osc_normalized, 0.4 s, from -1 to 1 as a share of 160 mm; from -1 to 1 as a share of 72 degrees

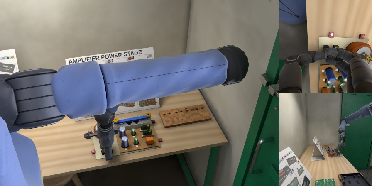R 377 -437 31, 19 -1 -98, 98 -4 19, 3, tips 0 -14 158, 15 11 159, -15 12 160. Base. Camera -591 -313 1180, 73 -21 -65, -27 -96 -1

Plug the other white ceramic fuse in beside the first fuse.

[-0.001, -0.002, -0.052, 0.000, 0.000, 0.000, 0.95, 0.000, 0.000, 0.000, 0.000, 0.000, 0.000, 0.000, 0.000, 0.000, 0.000, 0.000, 0.000]
